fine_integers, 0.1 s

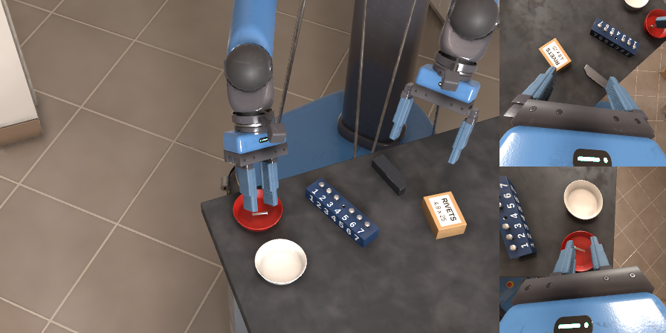R 599 84 47, 46 38 -80, 85 -43 29, 30. L 390 279 100, 55 2 -84, 2 -100 -1, 94. Camera 1290 502 1171, -52 -33 -79, -52 85 -1
59882,8430,4684,-24293,-16416,-9636,3015,39001,27887,10003,-29985,-198,-8943,9400

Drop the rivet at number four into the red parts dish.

59535,8227,6489,-24296,-16421,-9631,6213,38981,27882,10035,-29984,-198,-8947,9400
